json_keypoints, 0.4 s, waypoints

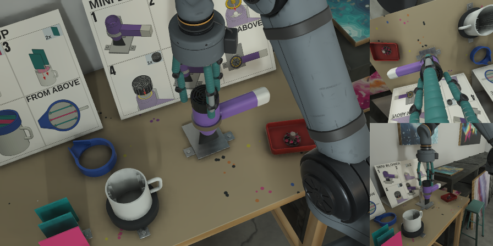R 558 152 171, -1 0 -100, -46 89 1, 68. Camera -66 371 938, 60 -16 -79, -38 -92 -9
{"arm": {"points": [559.2, 151.8, 290.7, 578.4, 112.9, 170.4, 537.7, 191.4, 171.1]}}

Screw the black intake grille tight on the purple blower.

{"arm": {"points": [559.2, 151.6, 298.7, 583.0, 103.1, 178.3, 533.1, 201.1, 179.2]}}
